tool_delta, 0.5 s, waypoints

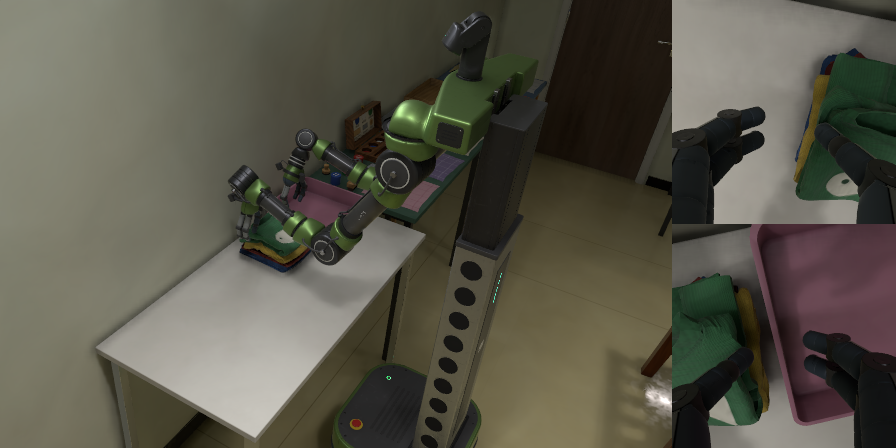R -67 1186 1924, 1 99 11, 58 -9 81, 43, tips 0 -35 147, 12 24 147, -12 24 147. L -200 1186 1696, -9 99 -6, 41 9 91, 43, tips 0 36 148, 12 -24 146, -12 -24 146. Base. Camera 1328, 4 55 83, 100 -8 0

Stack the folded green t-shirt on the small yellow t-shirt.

R465551466508501510470t500531491i500500500m500500500 L466446465492501490469t500469490i500499500m500499500 B500500500
